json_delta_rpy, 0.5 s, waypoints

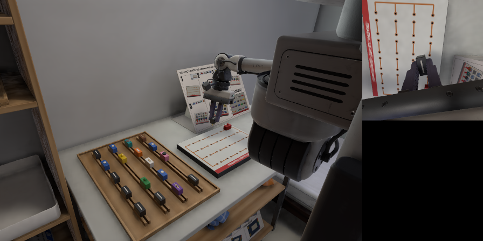R 659 -275 119, -5 19 -98, 96 28 0, 17. Base. Camera 96 345 522, 70 -56 -45, -61 -79 2

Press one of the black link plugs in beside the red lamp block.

{"arm": {"position": {"x": 16.6, "y": -56.8, "z": -36.9}, "rotation": {"roll": -0.5, "pitch": 0.1, "yaw": -15.8}, "grip": 0.00}, "base": {"forward": -0.1, "left": -0.2, "turn_left": 0.0}}
